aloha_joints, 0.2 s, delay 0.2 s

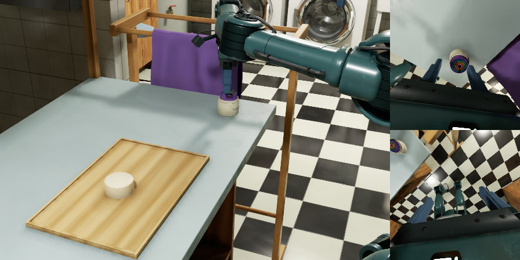R joints 140 38 -109 101 -50 97 -121, 386 -157 326, 0 0 -100, 0 -100 0, 110. L joints 96 19 -100 64 -81 86 -88, 578 123 94, 0 0 -100, 75 -66 0, 61. Torso joints 369. Base. Camera -340 1045 633, 67 -58 -47, -66 -75 0
[1.676, 0.340, -1.740, 1.108, -1.420, 1.500, -1.532, 0.56, 2.443, 0.657, -1.898, 1.761, -0.870, 1.688, -2.112, 1.00, 0.369, 0.000, 0.000, 0.000]

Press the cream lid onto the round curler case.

[1.727, 0.601, -1.775, 1.332, -1.416, 1.496, -1.574, 0.60, 2.443, 0.658, -1.899, 1.762, -0.870, 1.687, -2.111, 1.00, 0.369, 0.000, 0.000, 0.000]
